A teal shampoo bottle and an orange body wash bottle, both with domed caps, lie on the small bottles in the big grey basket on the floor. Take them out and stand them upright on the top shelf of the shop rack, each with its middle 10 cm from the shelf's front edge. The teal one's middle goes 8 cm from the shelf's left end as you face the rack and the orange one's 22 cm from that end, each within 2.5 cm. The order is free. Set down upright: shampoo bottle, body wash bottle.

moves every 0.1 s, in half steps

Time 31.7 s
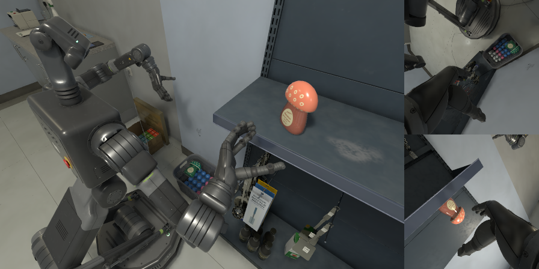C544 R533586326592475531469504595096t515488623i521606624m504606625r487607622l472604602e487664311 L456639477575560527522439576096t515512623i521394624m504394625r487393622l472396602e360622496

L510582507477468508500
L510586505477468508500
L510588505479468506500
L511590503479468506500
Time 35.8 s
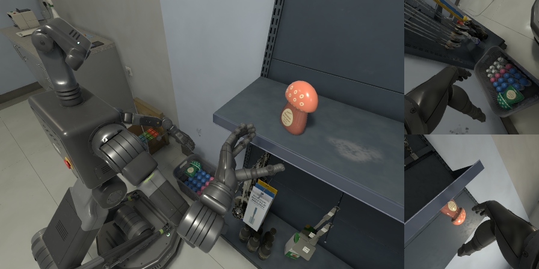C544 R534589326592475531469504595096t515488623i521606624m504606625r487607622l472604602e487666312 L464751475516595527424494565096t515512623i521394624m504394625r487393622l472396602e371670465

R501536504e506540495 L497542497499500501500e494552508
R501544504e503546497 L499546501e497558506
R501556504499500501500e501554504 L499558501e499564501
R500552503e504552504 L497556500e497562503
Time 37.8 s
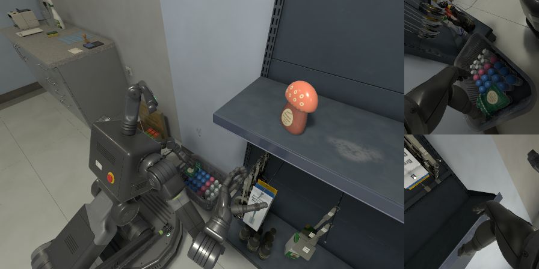C544 R534635327592476531469505595096t515488623i521606624m504606625r487607622l472604602e498712312 L463797475515596526424494565096t515512623i521394624m504394625r487393622l472396602e365736468

R493516496501500499500e524522496 L503512503501500499500e499560490
R493504496e516510502 L503500503501500499500e503534486
L503494503e503510489
R496496498500500497500 L499496501501500499500e502498493
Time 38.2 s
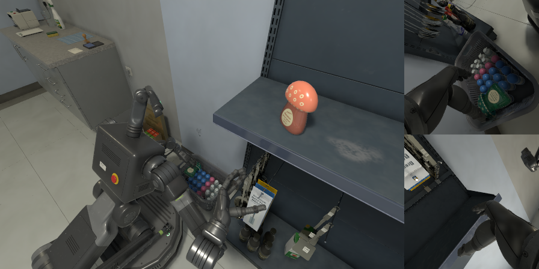C544 R534636326592475531469504595096t515488623i521606624m504606625r487607622l472604602e502714311 L464797475516595527424494565096t515512623i521394624m504394625r487393622l472396602e365744466

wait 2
R499500501 L499502499
hold
L499500499
hold
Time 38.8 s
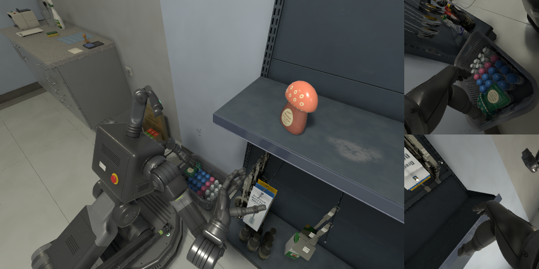C544 R534637326591474531469504595096t515488623i521606624m504606625r487607622l472604602e502715312 L464798475516595527424494565096t515512623i521394624m504394625r487393622l472396602e365744465

hold
hold
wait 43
L503522506497498497500
L508550512495496494500
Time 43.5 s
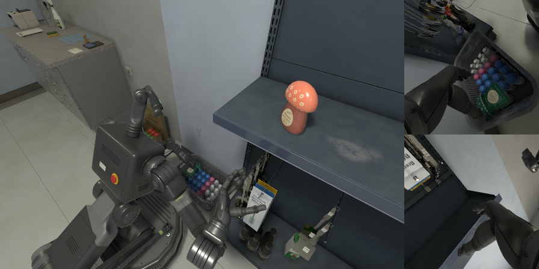C544 R534637326591474531469504595096t515488623i521606624m504606625r487607622l472604602e502715312 L464799476516595526424495565096t515512623i521394624m504394625r487393622l472396602e365744465

L512574516492494491500
L515580516493494493500
L512582519496496496500
L512576516497498497500
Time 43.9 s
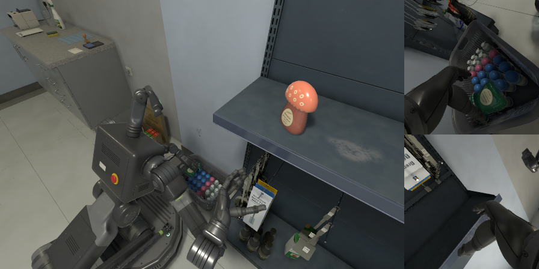C544 R534637326592475531469505595096t515488623i521606624m504606625r487607622l472604602e502715312 L467816479519596522422501562096t515512623i521394624m504394625r487393622l472396602e371745463

L509568516
L508562512
L508552512
L507542510
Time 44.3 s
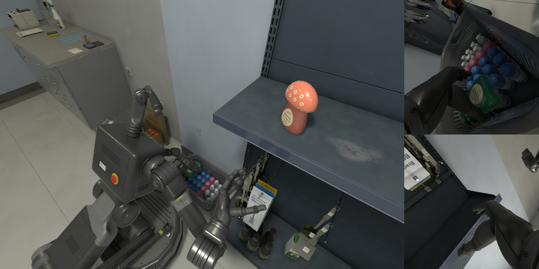C544 R534637326592475531469505595096t515488623i521606624m504606625r487607622l472604602e502715312 L469829482520596522421502562096t515512623i521394624m504394625r487393622l472396602e381745463

L505534509
L504526507
L501514504
hold
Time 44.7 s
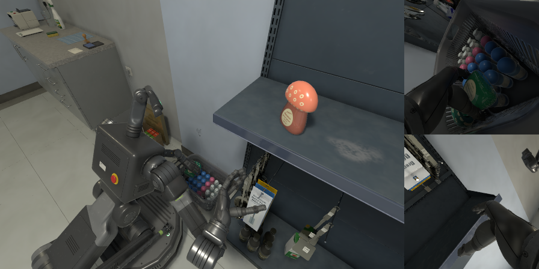C544 R534637326591474531469505595096t515488623i521606624m504606625r487607622l472604602e502715312 L470835483520596522421502562096t515511623i521394624m504394625r487393622l472396602e387744463

Lt500502499
L499500499
Lt500503499
hold
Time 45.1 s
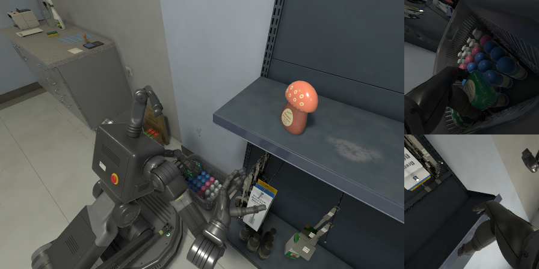C544 R534637326591474531469505595096t515488623i521606624m504606625r487607622l472604602e502715312 L470835483519596522421502562096t515511623i521394624m504394625r487393622l472396602e387744463

Lt501503499
hold
Lt501504499
L499498501
hold
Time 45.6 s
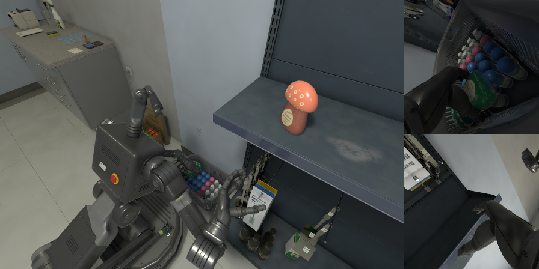C544 R534637326591474531469504595096t515488623i521606624m504606625r487607622l472604602e502715312 L470835483520596522421502562096t515511623i521394624m504394625r487393622l472396602e387744463

hold
Lt500504498
hold
Lt500505498
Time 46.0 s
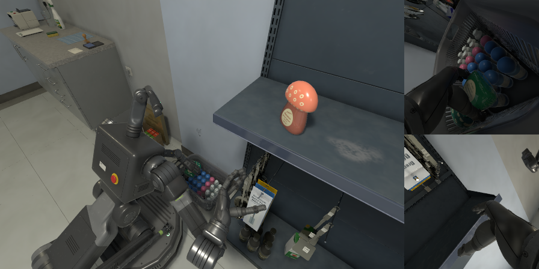C544 R534637326591474531469505595096t515488623i521606624m504606625r487607622l472604602e502715312 L470835483520596522421502562096t515511623i521394624m504394625r487393622l472396602e387744463

Lt500497501i500504501m500504500r500505500l500503502
Lt500496502i500510501m500510500r500510500l500507504
Li500512501m500512500r500512500l500509505
Li500512500m500512500r500512500l501509504
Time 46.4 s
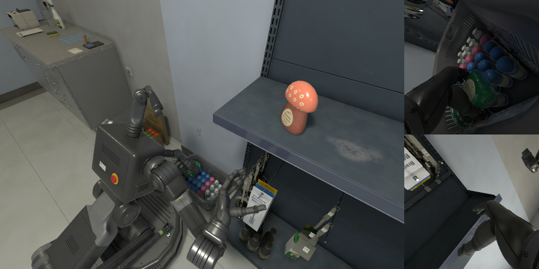C544 R534637326591474531469505595096t515488623i521606624m504606625r487607622l472604602e502715312 L470836483519596522421502562091t515509624i521403625m504402625r488402622l472402606e387744463

Lt500494501i500500501m500499500r500504500l501504502
Lt500477503i500507502m500501500r500501500
Lt501460502i499515502m500504500
Lt502457500i499524501m500509500
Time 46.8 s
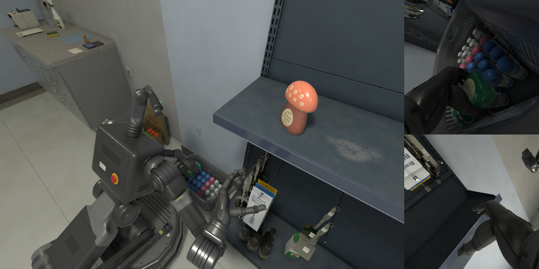C544 R534637326591474531469505595096t515488623i521606624m504606625r487607622l472604602e502715312 L470835483520596522421502562083t514502625i521402626m504406625r488407622l473406607e387744463

L500492497i499526501
L503476494t503462497i499528500m500509499r500502500l500501501
L507456490
L510436490
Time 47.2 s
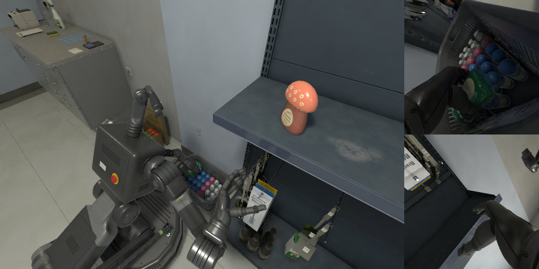C544 R534637326592474531469505595096t515488623i521606624m504606625r487607622l472604602e502715312 L471832482520596522421502562078t515499626i521404625m504408625r488408622l473408608e384744463

L509420486
L509406486
L510396485
L509398486
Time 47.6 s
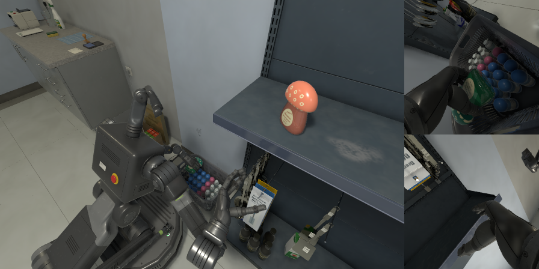C544 R534637326591474531469505595096t515488623i521606624m504606625r487607622l472604602e502715312 L473817480520596522421502562078t515499625i521404625m504408625r488409622l473409608e376745465

L510402488
L509412489
L507432490
L503460494
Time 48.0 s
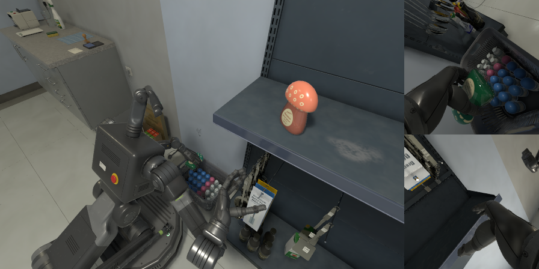C544 R534637326591474531469505595096t515488623i521606624m504606625r487607622l472604602e502715312 L474798477520596522421502562078t515499625i521404625m504408625r488409622l473409608e373744466

hold
hold
hold
hold
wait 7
